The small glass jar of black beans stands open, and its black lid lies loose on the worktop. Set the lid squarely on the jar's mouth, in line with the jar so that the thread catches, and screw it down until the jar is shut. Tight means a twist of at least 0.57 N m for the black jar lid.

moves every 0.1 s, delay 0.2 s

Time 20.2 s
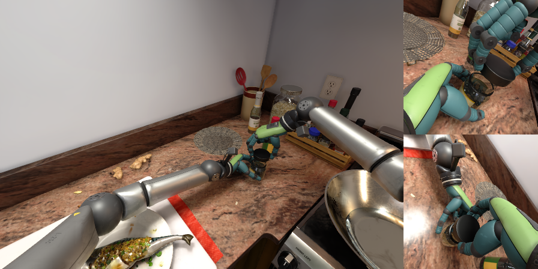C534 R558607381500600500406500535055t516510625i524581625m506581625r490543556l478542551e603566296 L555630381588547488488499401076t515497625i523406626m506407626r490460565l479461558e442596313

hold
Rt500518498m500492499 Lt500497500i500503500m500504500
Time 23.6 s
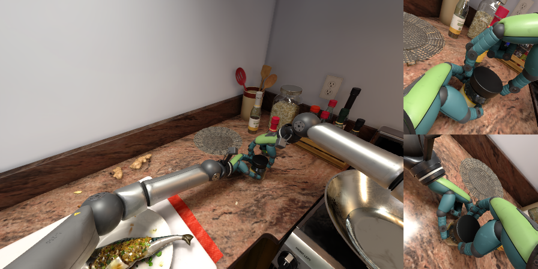C534 R558615381500600500439500579055t516510625i524581625m506581626r490543556l478542551e613567289 L555630381587547489488499401054t515489625i524420626m507420625r490457555l478458550e442597313

R501502500500544500500
R500502500500547499500
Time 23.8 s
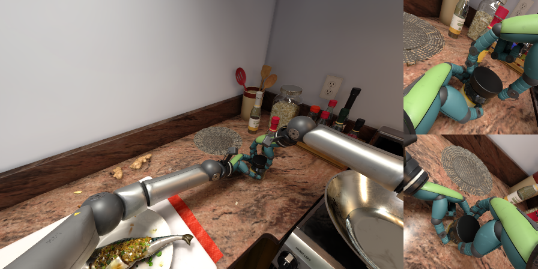C534 R558615381501600500465501594055t516510625i524581625m506581626r490543556l478542551e614566289 L555630381587547489488499401054t515489625i524420626m507420625r490457555l478458550e442597313

R500502500500551499500 Lt504451484i498527494m499528492
R500502500500553499500e466499524
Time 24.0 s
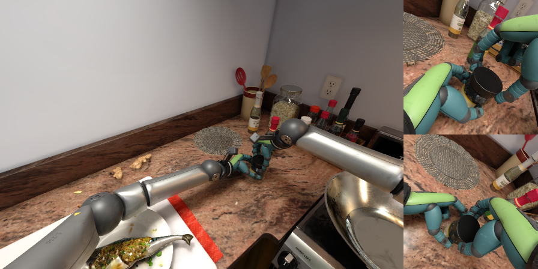C534 R558615381500600499496501600055t516510625i524581625m506581625r490543556l478542551e612566290 L555630381587547489488499401054t515489625i524420626m507420625r490457555l478458550e442597313

R500502500500554498500e459499525
R500501500500555498500e452502525
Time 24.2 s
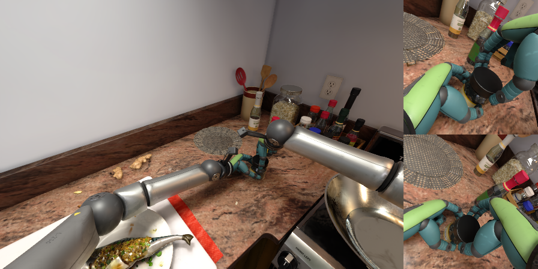C534 R558615381499600500533501594055t515510624i524581625m506581625r490543556l478542551e607566294 L555630381587547489488499401054t515489625i524420626m507420625r490457555l478458550e442597313

R500501500500555499500e448503523 Li496528493m498528491
R500501500500551499500e448503519
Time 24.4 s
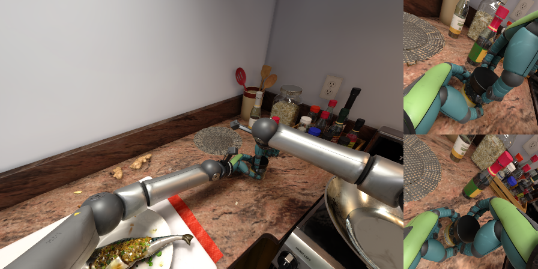C534 R558615381500600500567500574055t515510624i524580625m506581625r490543556l478542551e599566299 L555630381587547489488499401054t516489625i525421626m507420626r490457555l478458550e442597313

R499501499499541499500e455502514
R499501499499528499500e467500509
